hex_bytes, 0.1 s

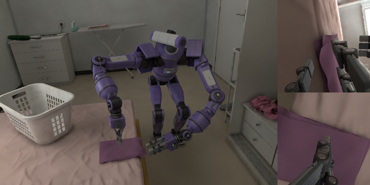R -177 827 1042, 1 98 -18, -97 -3 -26, 0. L 19 925 1059, -94 20 -29, -19 -98 -5, 40. Camera 1375, -3 43 90, 100 7 0

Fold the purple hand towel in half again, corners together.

800800800800800800FFF8007F5879800800800AF8
